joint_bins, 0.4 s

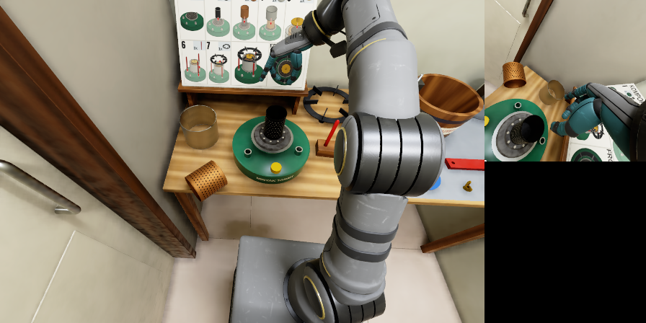R joints -22 19 -27 71 45 88 -84, 483 121 1023, 0 0 -100, 16 99 0, 35, tips 13 19 105, 18 87 105, 3 47 105. Torso joints 404. Base. Head 6 56. Camera 10 166 1363, 55 6 -83, 10 -99 0

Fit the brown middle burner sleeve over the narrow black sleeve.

128 128 128 128 128 128 128 85 128 130 128 128 128 128 128 126 128 128 128 128 128 128 128
